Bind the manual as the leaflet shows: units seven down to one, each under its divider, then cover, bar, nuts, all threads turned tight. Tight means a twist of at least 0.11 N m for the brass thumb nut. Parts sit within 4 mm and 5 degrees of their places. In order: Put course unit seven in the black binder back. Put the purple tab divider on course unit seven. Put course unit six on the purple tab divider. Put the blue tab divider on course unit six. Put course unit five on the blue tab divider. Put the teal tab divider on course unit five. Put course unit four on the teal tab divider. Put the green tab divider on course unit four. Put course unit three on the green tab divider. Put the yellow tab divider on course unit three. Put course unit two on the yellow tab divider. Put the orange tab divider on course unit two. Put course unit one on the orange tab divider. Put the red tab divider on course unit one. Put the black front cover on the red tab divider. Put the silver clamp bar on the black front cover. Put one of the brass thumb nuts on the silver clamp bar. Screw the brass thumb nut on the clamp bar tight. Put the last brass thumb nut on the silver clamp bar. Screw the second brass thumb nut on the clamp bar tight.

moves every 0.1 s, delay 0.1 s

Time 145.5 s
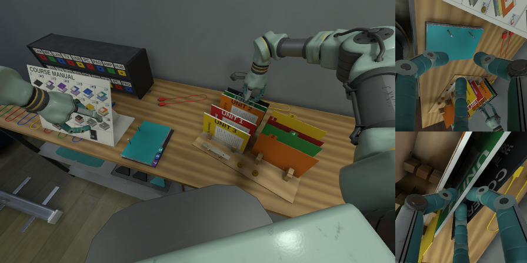C553 R558623390500600500558500581012t500487647i513507647m487508646e587541329 L408603343526589537455477586040t500528647i524486646m476486646e361555258 E487552

Rt500501500i499500500m504497500
Rm504497500
Rm505497499
Rt500500499m505496499
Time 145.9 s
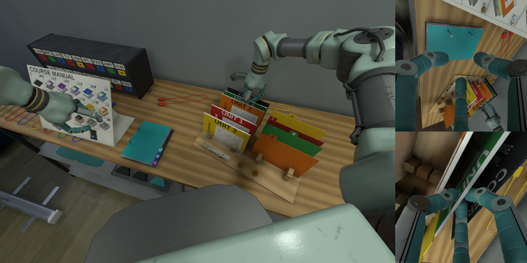C553 R558623390500600500558500581009t500488647i511507647m490507647e587541329 L408603343526589537455477586040t500528647i524486646m476486646e361555258 E487552

Rm505496499
Rt500503499i498498499m501498499
Rt500515493i484490490m515490489
Rt500526484i471483476m527483475
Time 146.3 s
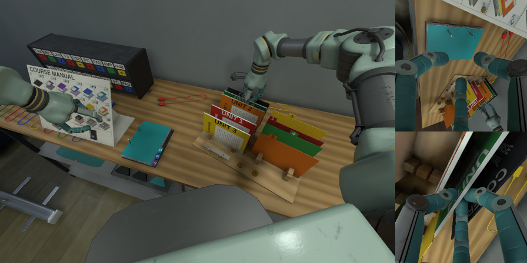C553 R558623390500600500558500581006t500487647i510506647m493505647e587541329 L408603343526589537455477586040t500528647i524486646m476486646e361555258 E487552

Rt500532477i466480467m534479464
Rm532479466
Ri469481469
Rt500529479
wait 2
R500495498
R500490498
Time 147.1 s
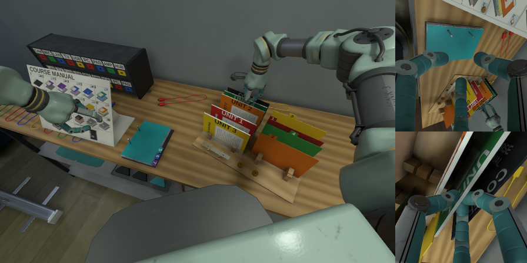C553 R558623390500600500558500581000t500490646i506505644m496505645e587541329 L408603343526589537455477586040t500528647i524486646m476486646e361555258 E487552

R500482498
R501473498
R501462498
R501454498
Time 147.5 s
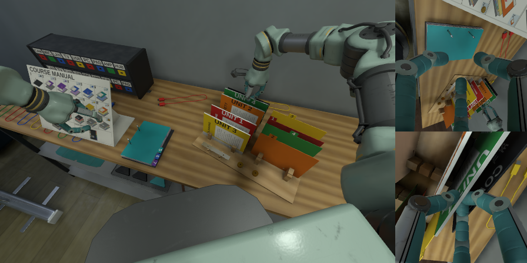C553 R558618390500600500558500581000t500490646i506505644m496505645e588539329 L408603343526589537455477586040t500528647i524486646m476486646e361555258 E487552

R500444499
R500437499
R499432498
R497430497499501501500
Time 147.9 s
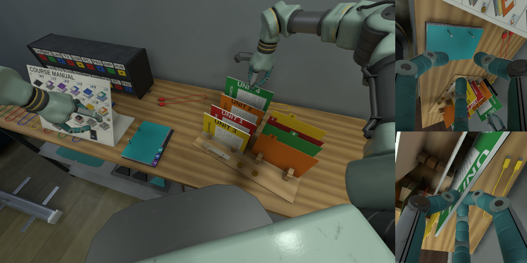C553 R558601390500600500558500581000t500490646i506505644m496505645e588530327 L408603343526589537455477586040t500528647i524486646m476486646e361555258 E487552

R490432494498503505500
R481437490497505509500
R468447484495509515500
R458458480493512520500
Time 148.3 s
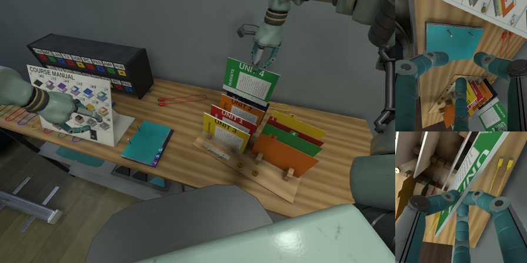C553 R554580389495600498561505579000t500490646i506505644m496505645e587520325 L408603343526589537455477586040t500528647i524486646m476486646e361555258 E487552

R450472476492515524500
R446484474491516526500
R444495473491517527500
R444504473491517528500e522528498
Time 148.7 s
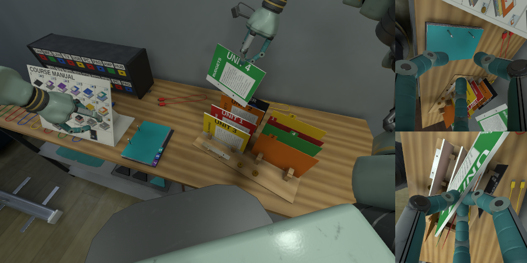C553 R538572382469595493569527568000t500490646i506505644m496505645e589519323 L408603343526589537455477586040t500528647i524486646m476486646e361555258 E487552

R444511473491517528500
R443517472492517528500
R443523472492517528500
R442528472491517529500
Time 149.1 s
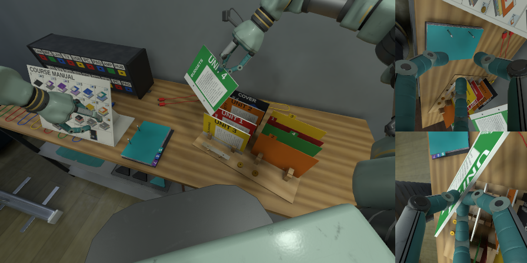C553 R521574375445583493568550553000t500490646i506505644m496505645e596528322 L408603343526589537455477586040t500528647i524486646m476486646e361555258 E487552

R443533472491517529500
R443537472491517529500e508552500
R443541472492517528500
R444545472492517528500
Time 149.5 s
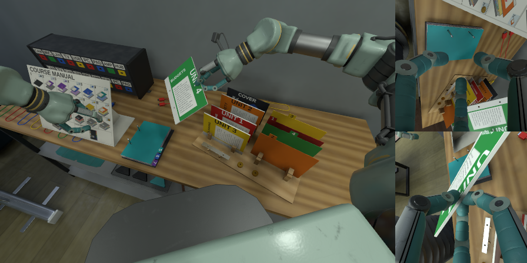C553 R499585366419559499556576534000t500490646i506505644m496505645e602543322 L408603343526589537455477586040t500528647i524486646m476486646e361555258 E487552

R446549472492517527500
R447552473492516526500
R450555474493515524500
R451558475493514523500
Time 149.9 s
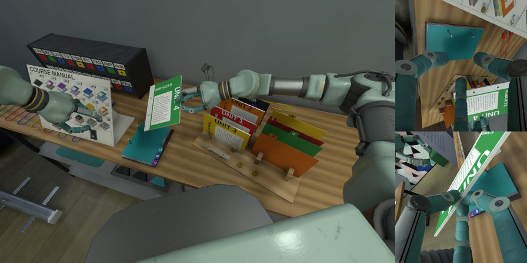C553 R482600358407535511536592518000t500490646i506505644m496505645e600561322 L408603343526589537455477586040t500528647i524486646m476486646e361555258 E487552

R455559477494513521500
R459560479495512520500
R465559481496511517500
R470559483496510515500
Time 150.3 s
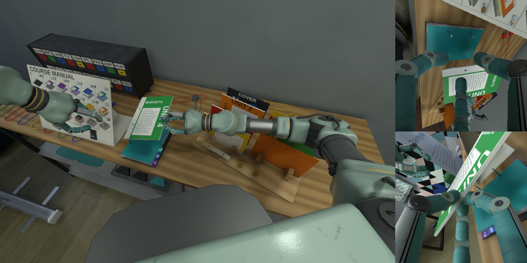C553 R467618352403514521516598508000t500490646i506505644m496505645e590591317 L408603343526589537455477586040t500528647i524486646m476486646e361555258 E487552

R478554487496509512500
R485546491497507509500
R492533494
R497521497
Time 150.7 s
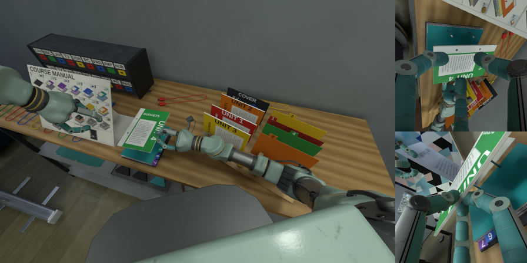C553 R460633349404504529505600503000t500490646i506505644m496505645e576623295 L408603343526589537455477586040t500528647i524486646m476486646e361555258 E487552

R500511498
hold
hold
hold
